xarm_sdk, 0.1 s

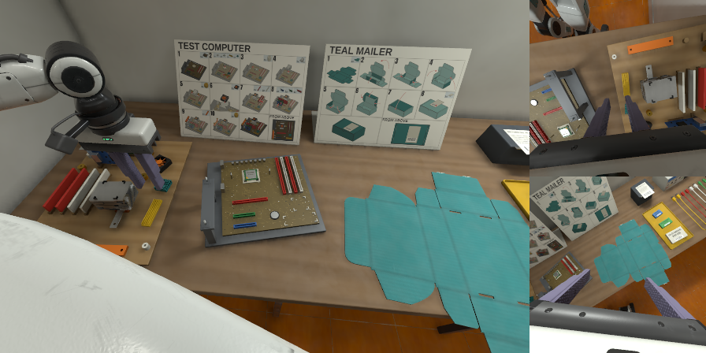R 369 -219 389, 42 3 -91, -34 -92 -19, 128. L 331 403 123, 1 0 -100, -32 95 -1, 36. Base. Camera 141 31 530, 59 26 -77, 40 -92 0
right.set_servo_cartesian([369.2, -219.0, 389.3, -168.4, -22.3, -24.8])
right.set_gripper_position(850)
left.set_servo_cartesian([330.6, 403.3, 123.1, -179.7, 0.5, -161.4])
left.set_gripper_position(236)
base.move(0.0, 0.0, 0.0)

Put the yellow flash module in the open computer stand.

right.set_servo_cartesian([369.1, -218.9, 389.3, -168.4, -22.4, -24.8])
left.set_servo_cartesian([310.7, 421.7, 94.9, -179.7, 0.5, -162.5])
